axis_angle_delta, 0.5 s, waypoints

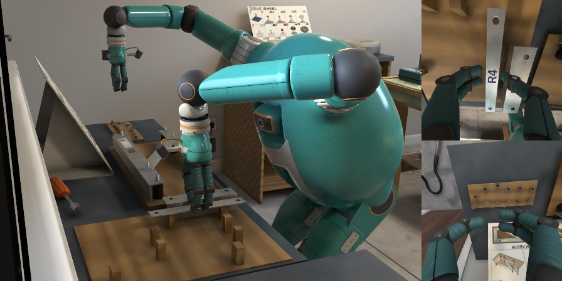R 469 -438 132, 0 0 -100, 2 100 0, 20, tips 0 -19 129, 12 18 130, -12 18 130. L 477 310 55, 0 1 -100, -1 -100 -1, 32, tips 0 25 145, 12 -24 147, -12 -24 146. Base. Camera 830 1262 504, -36 -88 -30, -93 37 1

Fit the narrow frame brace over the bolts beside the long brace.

right position: 0.0 0.0 0.0; gripper: 2.0; thumb: 0.0 0.0 0.0; index: 0.0 0.0 0.0; middle: 0.0 0.0 0.0
left position: -0.5 0.1 -1.2; rotation: -0.01 0.03 -1.00 0.5; gripper: 1.9; thumb: 0.0 -0.8 0.0; index: 0.0 0.7 0.0; middle: 0.0 0.6 0.0
base: 0.0 0.0 0.0
